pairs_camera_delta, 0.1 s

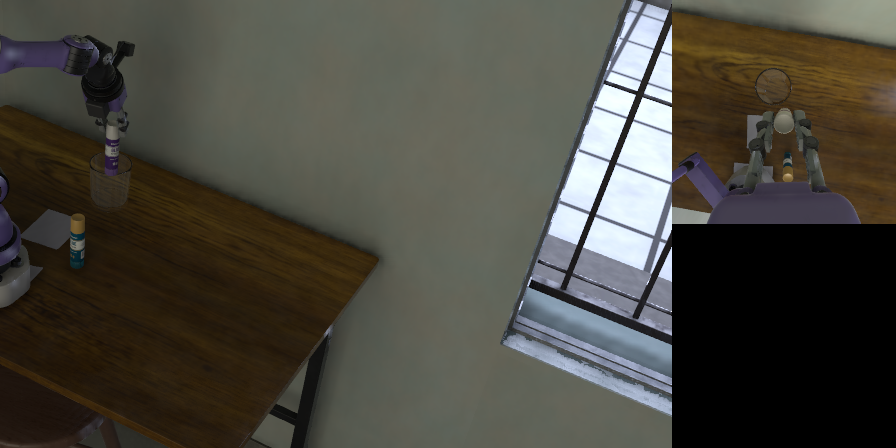R -397 -173 1738, -6 49 87, 97 25 -7, 23. Camera 1134, 17 -80 -57

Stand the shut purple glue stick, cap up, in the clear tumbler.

rotation rx=+0.1 ry=-0.3 rz=-0.2 grip=-22
